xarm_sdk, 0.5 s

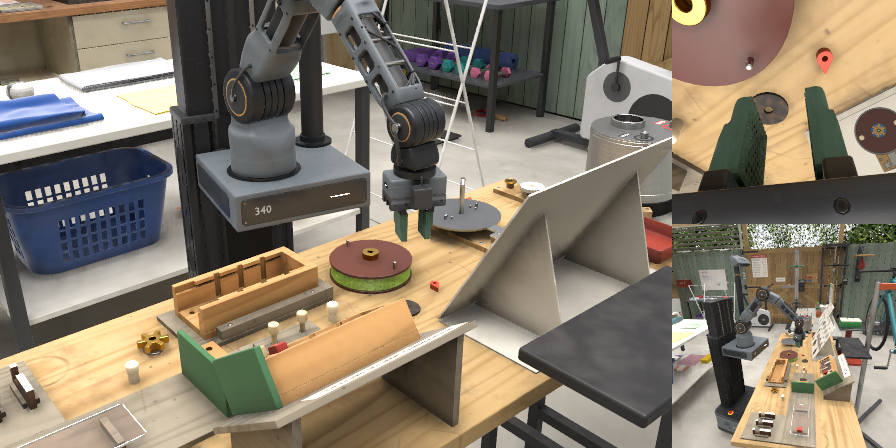R 497 109 102, -1 0 -100, 22 98 0, 30. Base. Camera 1476 -488 630, -83 38 -41, 43 90 -2
arm.set_servo_cartesian([497.2, 108.7, 102.1, -180.0, -0.3, 167.4])
arm.set_gripper_position(268)
base.move(0.0, 0.0, 0.0)

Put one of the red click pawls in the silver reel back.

arm.set_servo_cartesian([510.1, 137.7, 46.2, -180.0, 0.2, 165.3])
base.move(0.2, 0.0, 0.0)
